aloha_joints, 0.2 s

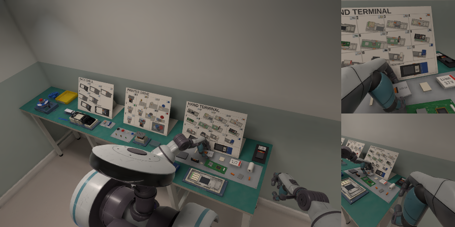R joints 72 95 -68 123 100 -23 7, 554 -377 176, 3 40 -92, 95 26 15, 14, tips 24 34 133, 26 82 135, 8 54 93. L joints 48 23 -29 102 28 -66 48, 764 56 28, 4 -47 -88, -100 -9 0, 27, tips 21 -24 153, 22 -90 154, 9 -54 83. Torso joints 474. Base. Camera -170 -356 1259, 63 44 -64, 47 -87 -13
[0.836, 0.408, -0.505, 1.780, 0.495, -1.152, 0.842, 0.23, 0.021, -0.024, 0.153, 0.022, -0.090, 0.154, 0.009, -0.054, 0.083, 1.255, 1.664, -1.185, 2.148, 1.739, -0.402, 0.128, 0.12, 0.024, 0.034, 0.133, 0.026, 0.082, 0.135, 0.008, 0.054, 0.093, 0.474, 0.000, 0.000, 0.000]

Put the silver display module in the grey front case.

[0.848, 0.414, -0.507, 1.825, 0.491, -1.206, 0.853, 0.10, 0.022, -0.031, 0.152, 0.022, -0.085, 0.154, 0.009, -0.055, 0.080, 1.254, 1.664, -1.185, 2.149, 1.740, -0.402, 0.127, 0.12, 0.024, 0.034, 0.133, 0.026, 0.081, 0.135, 0.009, 0.055, 0.093, 0.475, 0.000, 0.000, 0.000]
